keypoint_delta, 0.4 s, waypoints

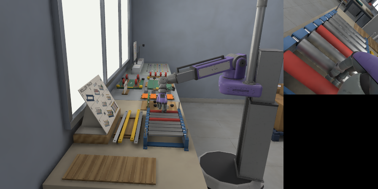R 168 575 1447, 0 100 0, -8 0 -100, 35, tips 15 21 122, 24 73 123, 6 70 121, -8 30 72, -17 30 63. Base. Camera 633, 0 29 96, 100 -1 0

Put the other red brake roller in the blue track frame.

R500483500501500505499500496t500501500i500498500m499509502r500501505l500502508 B500500500
